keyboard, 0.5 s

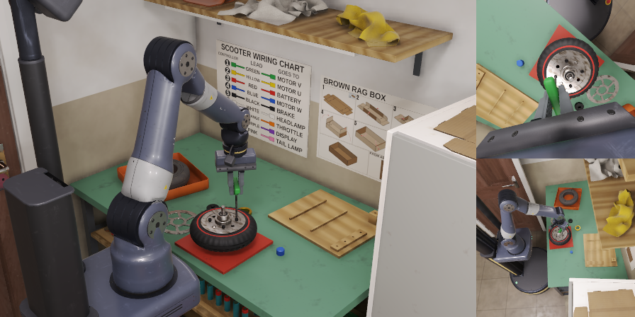R -14 871 1510, 1 100 0, -99 1 -13, 15. Base. Camera 1060, 0 45 89, 100 1 0

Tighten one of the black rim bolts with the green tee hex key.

> a1 s1 q63 x15
